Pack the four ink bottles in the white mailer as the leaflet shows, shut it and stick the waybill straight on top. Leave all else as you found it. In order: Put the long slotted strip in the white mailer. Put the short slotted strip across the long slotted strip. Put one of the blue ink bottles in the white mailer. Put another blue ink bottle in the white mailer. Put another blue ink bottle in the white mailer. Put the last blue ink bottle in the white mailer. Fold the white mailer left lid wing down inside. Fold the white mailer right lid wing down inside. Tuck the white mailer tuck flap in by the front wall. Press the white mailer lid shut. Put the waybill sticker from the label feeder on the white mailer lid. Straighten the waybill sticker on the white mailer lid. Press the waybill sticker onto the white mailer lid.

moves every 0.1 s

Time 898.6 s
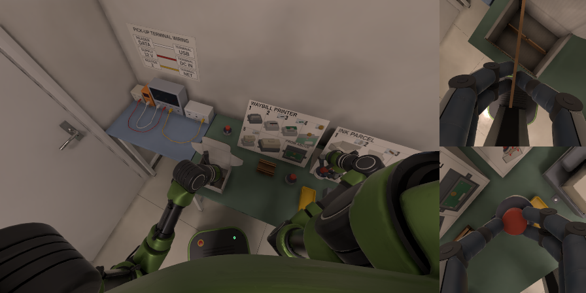C559 R617677327517597516549506413020t500481645i512519646m488518645e553657254 L486671316485593533598509518000t500510645i512495646m488495646e437656229

hold
hold
hold
hold
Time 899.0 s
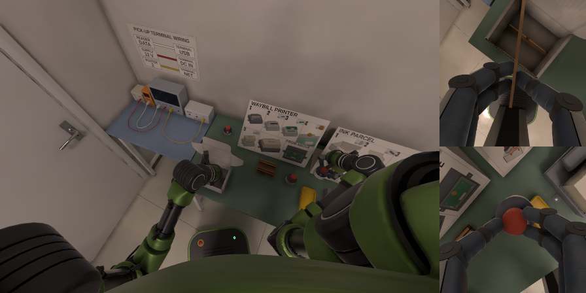C559 R617677327517597516549506413020t500481645i512519646m488518645e554657254 L486671316485593533598509518000t500510645i512495646m488495646e438656229

hold
L499506502500503500500
L499513506500507500500
L498521511500512500500
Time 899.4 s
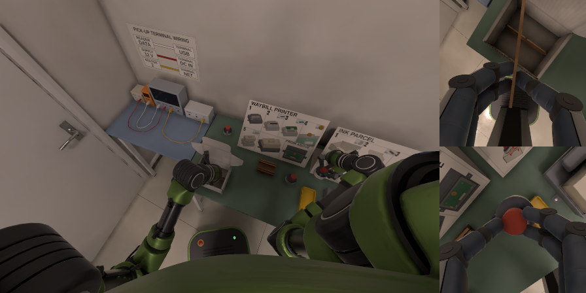C559 R617677327517597516549506413020t500481645i512519646m488518645e554657254 L486674318487593533599509513000t500510645i512495646m488495646e438656229

L498526514500515500500
L497531516500517500500
L497533518500519500500
L498534518500520500500
